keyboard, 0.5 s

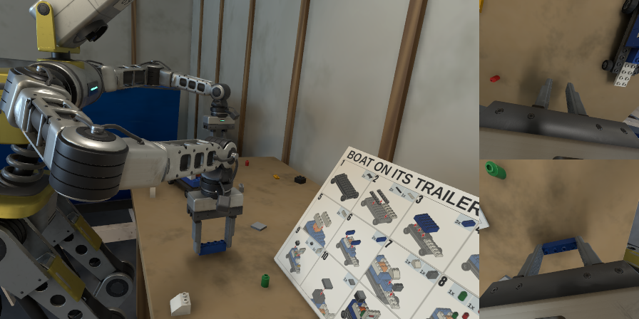R -26 387 667, 1 100 0, -90 1 -44, 62. L -55 314 1247, 3 100 -4, -86 0 -51, 28. Base. Camera 419, 2 27 96, 100 -9 0

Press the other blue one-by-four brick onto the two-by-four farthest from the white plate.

R> a22 r43 w121 q3 x10 L> a18 f2 s60 k21 e33 l4 x28
